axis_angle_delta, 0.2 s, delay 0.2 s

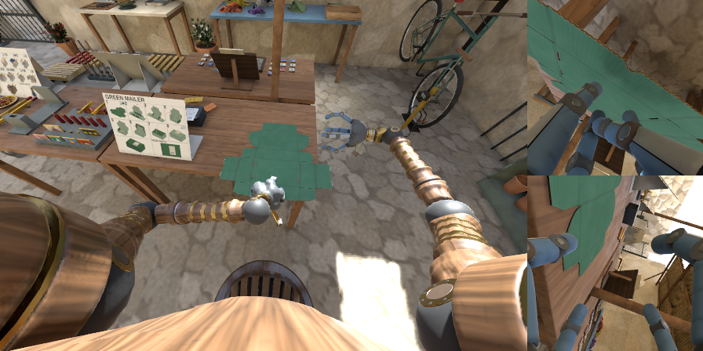R 826 -245 921, 24 94 -23, 53 7 85, 127, tips 0 -75 179, 72 0 179, 0 72 179, -73 0 179. L 507 10 855, 70 -13 -70, -67 20 -71, 0, tips 0 -27 161, 32 -5 189, -1 -35 190, -32 -3 189. Base. Camera 107 6 1541, 56 6 -83, 10 -99 0

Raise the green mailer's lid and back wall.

right position: 3.2 1.1 -0.8; rotation: 0.26 0.67 -0.69 7.5; gripper: 10.9; thumb: 0.0 0.7 0.0; index: -0.9 0.0 0.0; middle: 0.0 -0.9 0.0; ring: 0.8 0.0 -0.1
left position: -0.6 -0.9 -0.4; rotation: -0.69 -0.36 0.63 4.8; thumb: 0.0 -0.1 -0.1; index: 0.0 0.0 0.0; middle: 0.0 0.2 0.0; ring: 0.0 0.0 0.0
base: 0.0 0.0 0.0
